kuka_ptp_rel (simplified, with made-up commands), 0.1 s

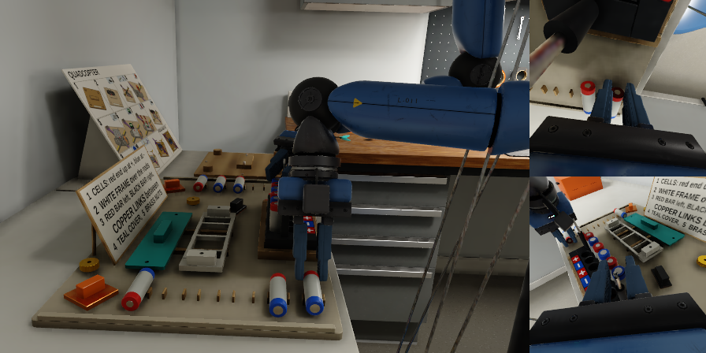R joints 10 -15 91 74 -68 82, 419 -71 94, 44 83 -34, 88 -47 0, 25. L joints -20 -7 97 -18 -97 109, 375 181 33, 0 32 -95, -100 0 0, 20. Torso joints 828. Base. Camera 430 685 312, 2 -96 -29, -100 -3 3

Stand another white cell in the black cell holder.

R: PTP_REL {A1 0.14, A2 -0.10, A3 3.96, A4 -2.86, A5 -2.16, A6 3.72}
L: PTP_REL {A1 1.58, A2 -0.96, A3 4.97, A4 3.57, A5 -1.40, A6 -2.16}
L: GRIP(0.0)
